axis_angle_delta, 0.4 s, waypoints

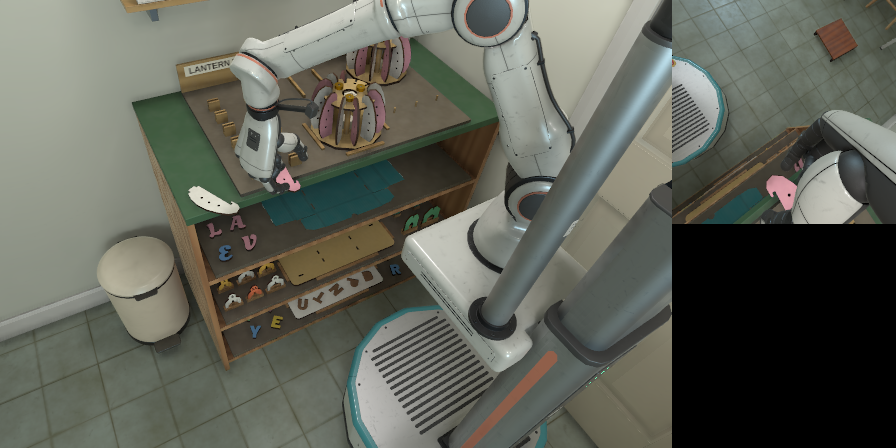R 459 312 949, 20 -61 -77, -27 72 -64, 38, tips 21 26 177, 22 107 178, 9 62 105, -14 57 94, -30 55 85. Base. Camera -265 677 1699, 54 -37 -75, -50 -86 7

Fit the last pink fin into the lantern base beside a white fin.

position: -3.4 0.2 -2.6; rotation: -0.55 -0.54 0.64 32.7; thumb: 0.0 0.0 0.0; index: 0.0 -0.1 0.0; middle: 0.0 0.0 0.0; ring: 0.0 0.0 -0.1; little: 0.0 0.0 0.0
base: 0.0 0.0 0.0
